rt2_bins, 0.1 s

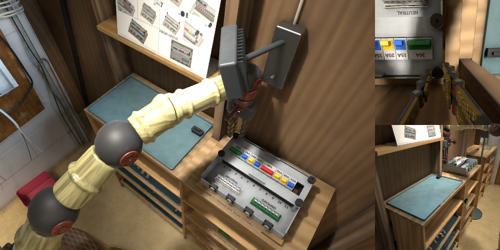R 749 -278 110, 1 -2 -100, 6 100 -2, 22. Base. Camera 161 -455 919, 51 35 -79, 55 -84 -1

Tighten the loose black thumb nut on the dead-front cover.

0 128 128 128 129 127 88 229 128 128 128
